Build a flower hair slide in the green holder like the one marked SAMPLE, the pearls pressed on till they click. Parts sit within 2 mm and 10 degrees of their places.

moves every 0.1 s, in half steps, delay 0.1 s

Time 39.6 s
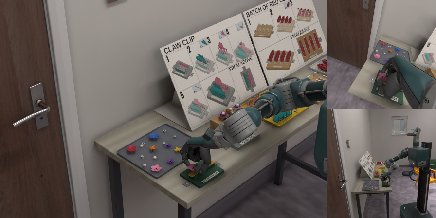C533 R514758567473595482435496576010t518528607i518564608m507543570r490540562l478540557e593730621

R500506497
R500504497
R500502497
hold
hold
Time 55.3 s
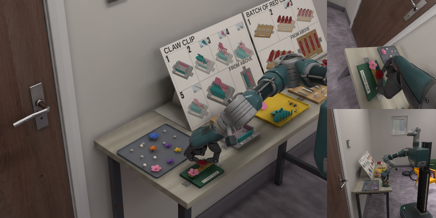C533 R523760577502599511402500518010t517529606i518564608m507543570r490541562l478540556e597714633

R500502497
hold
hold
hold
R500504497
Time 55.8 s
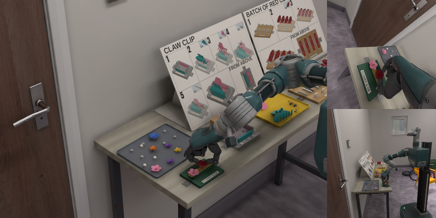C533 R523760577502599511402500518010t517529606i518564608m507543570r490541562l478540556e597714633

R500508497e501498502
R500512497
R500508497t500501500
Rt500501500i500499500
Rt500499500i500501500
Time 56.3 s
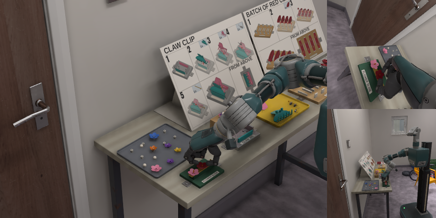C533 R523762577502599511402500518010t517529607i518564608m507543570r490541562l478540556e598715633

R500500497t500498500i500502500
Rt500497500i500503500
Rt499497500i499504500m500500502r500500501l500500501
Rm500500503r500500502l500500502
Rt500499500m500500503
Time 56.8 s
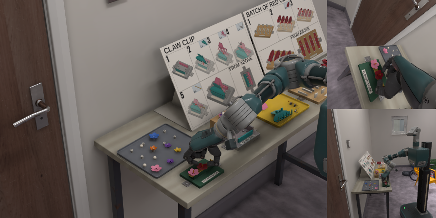C533 R523762577502599511402500518015t517526607i517568608m507543571r490541563l478540557e598715633

Rm500500502r500500502
R500494497
R500488497t500499500r500499501l500499501
R500480497m500500501r500499501
R499476498500502500500
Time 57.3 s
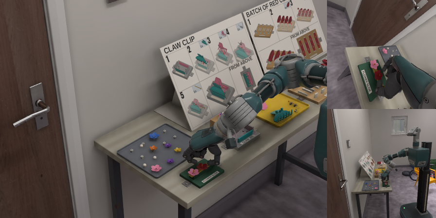C533 R523761577502599511402500518017t517524607i517569608m507543574r490540565l478539559e597714633

R486474501497510500500l501500501
R467480502497520500500
R442488506494536499500
R422496509492550499500e439504458
R413500510489558498500e432502449
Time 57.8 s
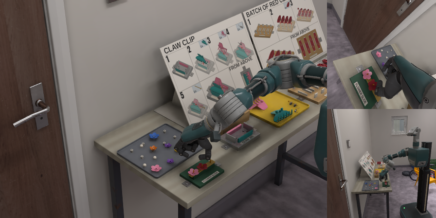C533 R515756578504600507407501536017t517524607i517569608m507543574r490540566l479539560e592713630

R410502513490560500500
R411510511490558500500
R418520511492554499500
R443528507494538499500
R468532504498522501500
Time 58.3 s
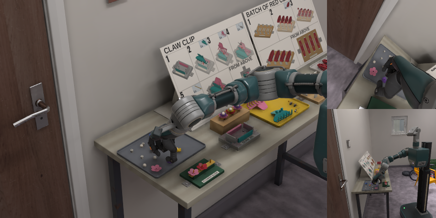C533 R491760581506600494438508578017t517524607i517569608m507543574r490540566l479539560e573715612

R488528501500510503500
R499520498
R502510499
R500506497
hold
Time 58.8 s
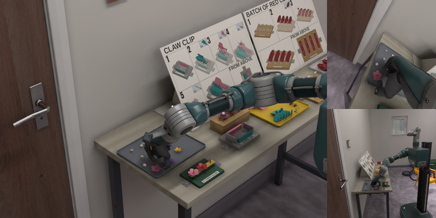C533 R490764582504600493441508580017t517524607i517569608m507543574r490540566l479539560e572718610

hold
hold
R500504497
R500510497499500498500
R500514497
R500512497
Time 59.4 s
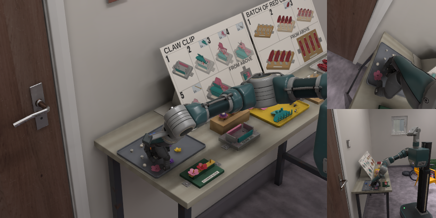C533 R490766581505600493441508580017t517524607i517569608m507543574r490540566l479539560e572718610

R502510499
R502506499
hold
R500500497
Rt500503500i500497500
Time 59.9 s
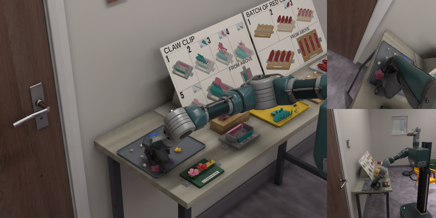C533 R490768581505600493441509580017t517524607i517569608m507543574r490540566l479539560e573720609

Rt501505500i501494500
hold
Rt500503500i501494500
Rt499498499i500499499
Rt499499499i500498499m500500498r500500498l500500498
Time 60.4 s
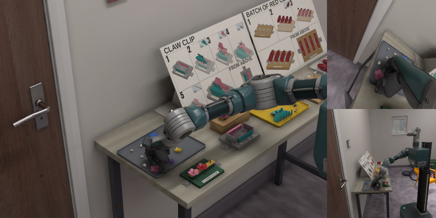C533 R490768581505600493441509580011t517527607i518563609m507543574r490540566l479539560e573720609

Rt500502499i500498499m500500497
Rr500500498l500500497
Ri500498499m500500498r500501498
Rt500501499
R500498500m500500499
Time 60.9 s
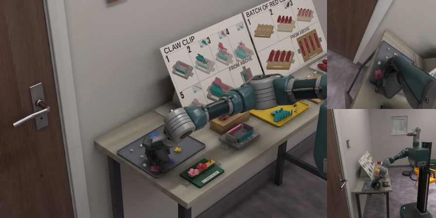C533 R490768581505600493441509580011t517528607i518563608m507543571r490540563l479539557e573720609

R502494499
R502490499
R500484497e494486502
R500478497
R500480497
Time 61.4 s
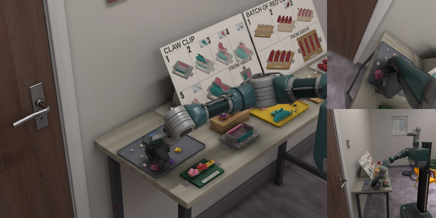C533 R489765581505600493441509580011t517528606i518563608m507543570r490541563l479539557e572717610

R502486499
hold
hold
R500498497
hold
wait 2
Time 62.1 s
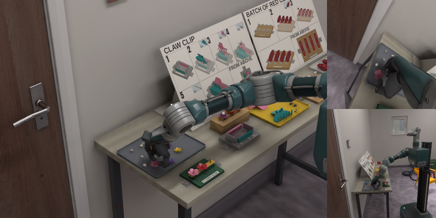C533 R490763581505600493441509580011t517528606i518563608m507543570r490541563l479539557e572717610

R504486499502502499500
R513472498502504499500
R536460498503510500500
R562462499503518498500e515490524
R584470499505524496500e518474534
R597482500505528494500e517456540
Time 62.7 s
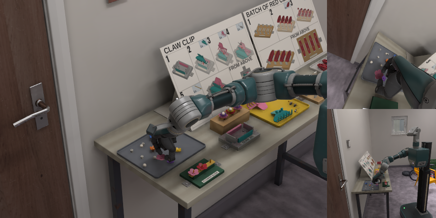C533 R498755581505600494449508586011t517528606i518563608m507543570r490541563l479539557e574713615

R604492499505530494500e516448538
R603498498505530494500e515446534
R599502499505528494500e513446528
R590504500505526494500e508444521
R569510499504520495500e504458512
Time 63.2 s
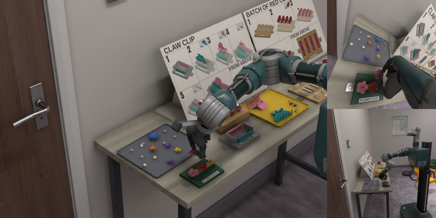C533 R524754581507600497472505596011t517528607i518563608m507543570r490541563l479539557e578700623

R544516499504512495500e499468506
R520518497501506494500e497480500
R508514497e496484498
R500508497e496484498
R500504497500500500500e496486498
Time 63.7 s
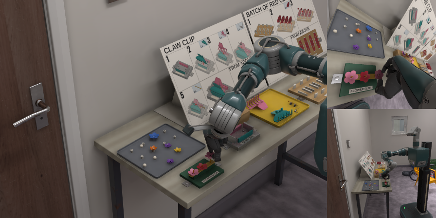C533 R532758581510599498480504598011t517528606i518563608m507543570r490541563l479539557e578694623

Re497486500
hold
hold
R502500499
hold
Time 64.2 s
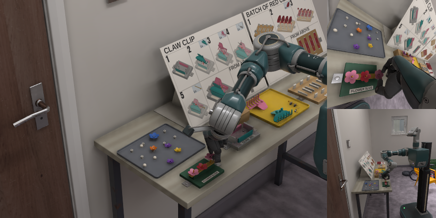C533 R532758581510600498480504598011t517528606i518563608m507543570r490541563l479539557e577692623

hold
hold
Re498496497
R502502499e497484500
R502504499e494480499
R500504497e496484498
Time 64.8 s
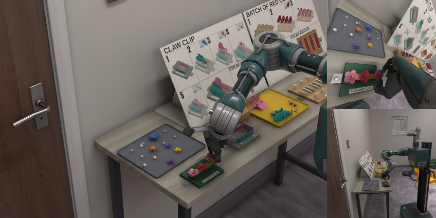C533 R532758582510599498480504598011t517528606i518563608m507543570r490541563l479539557e577691623

R500504497e495486496
R500506497
R500504497
Re495478494
hold
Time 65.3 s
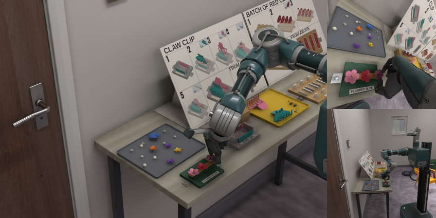C533 R532760582510599498480504598011t517528606i518563608m507543570r490541563l479539557e576687622

hold
hold
hold
R500506497
R500512497
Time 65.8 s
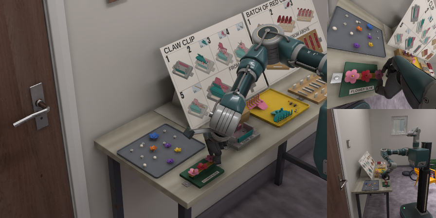C533 R532760582510600498480504598011t517528607i518563608m507543570r490541563l479539557e576685622

R500512497
R499508498
R499504498i500499500
Rt500499500i500501500
R500500497t500498500i500502500
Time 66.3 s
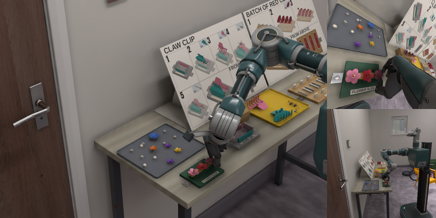C533 R532762582510600498480504598011t517528606i518563608m507543570r490541563l479539557e575687622

Rt500497500i500502500
Rt499497500i499505500m500500502r500500501l500500501
Rm500500503r500500502l500500502
hold
Rr500500502l500500502
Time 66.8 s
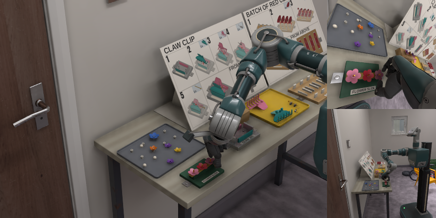C533 R532762582510600498480504598017t516524606i517569608m507543573r490541564l479539558e575687622

R500494497t501501500m500500501
R500488497
R502480499
R499476498500498500500t500503500i500497500
R493476500500490500500t500502500i501498499
R484480502500478500500i500498499m500500498r500500499l501500498
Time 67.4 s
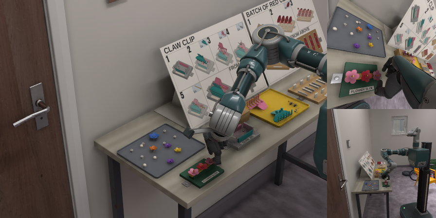C533 R532759582510600498479504598016t517525606i517568608m507543574r490541566l478539559e576685622

R471488504500462503500t500499500m499500500r500499501l501500500
R460494507498450504500t500500499i500498500m500500499r500500499l500500499e518478514
R454498509497444502500m500500499r500500498l500500499
R452498509495440504500t500501500i500500501m500500501r500500501l500500501
R452500509496440505500t500502500i500499500m500501500r499500500l501500500
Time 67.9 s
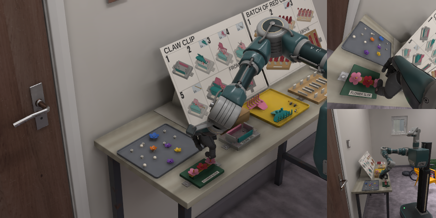C533 R524756584509600499447505585013t517526606i517565607m506543573r490540565l479539558e579680625

R453500510496438505500t500501501i500501500m500501502r500500502l500500501e531496524
R453500510498438504500m500500501r500500501l500500501e528494521
R453500510498440504500e523502518
R452504509495440504500e523506518
R451508511495440504500e517508512
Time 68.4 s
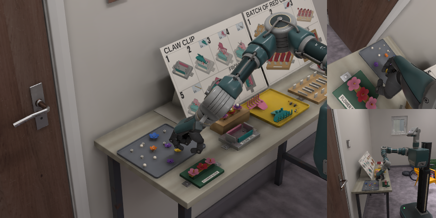C533 R510756587506600501408505540012t517528607i517566608m506543574r490540566l479539560e587679631

R454516509495442504500e508514507
R458520507495446504500e502514503
R469526506498458504500
R480530503500474503500
R492526499500488503500
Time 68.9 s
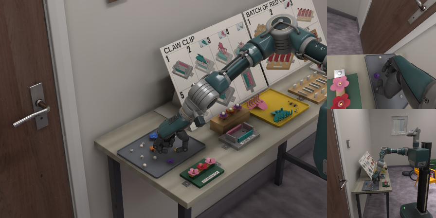C533 R500760590504600501400504497012t517528607i517566608m506543574r490540566l479539560e588682631

R498518497
R502510499500500500500
R502504499
R500502497
hold
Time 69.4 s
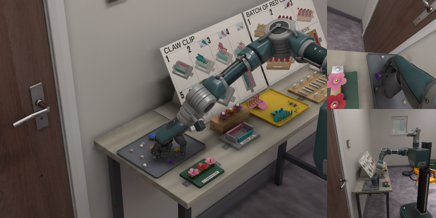C533 R499765590504600501400504492012t517528607i517566608m506543574r490540566l479539560e587685631

hold
hold
R502504496
R501508494
R501512494
R500512497
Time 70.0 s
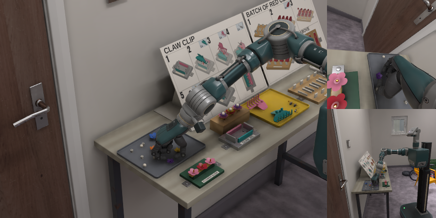C533 R499766590504600501400504492012t517528607i517566608m506543574r490540566l479539560e586686631

R502512499
R502508499
hold
hold
Rt500503500i500497500
Rt500505500i500495500
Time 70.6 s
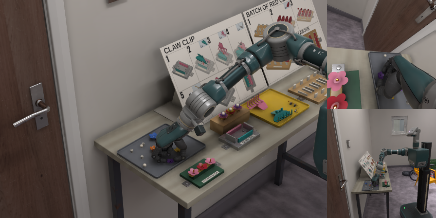C533 R499768590504600501400504492012t517528607i517566608m506543574r490540566l479539560e586687631

hold
Ri501495500
Rt500498500i500499500
Rt500499499i500498499m500500499r500500499l500500499
Rm500500497r500500497l500500497
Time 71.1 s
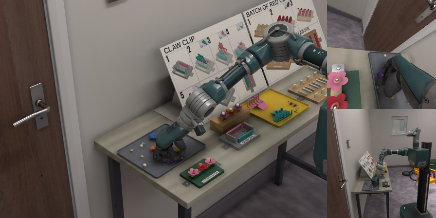C533 R499768590504600501400504492006t517531607i518561608m506543574r490540566l479539560e586687631

Rt501502499i501497499
Rm500500497r500500497l501500497
R500498497m500500497r500500498l501501498
R500496497t500502499r500501498
R500494497i500498500l500501499
